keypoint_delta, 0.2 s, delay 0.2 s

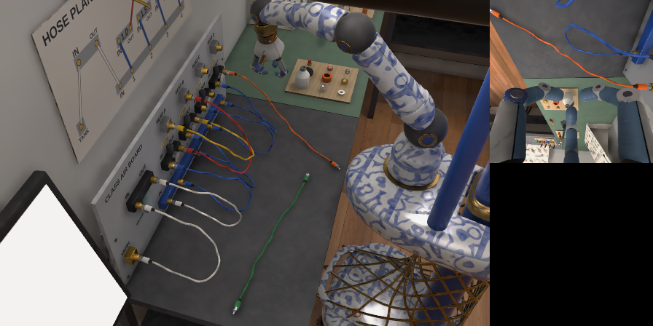R 79 981 1337, 15 97 20, -64 -6 77, 27, tips 0 -21 132, 19 11 132, -19 11 133. Base. Camera 2029, -1 72 69, 100 1 0

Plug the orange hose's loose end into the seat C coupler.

R530530474494502460546499491t500500500i501500500m500500500 B500500500
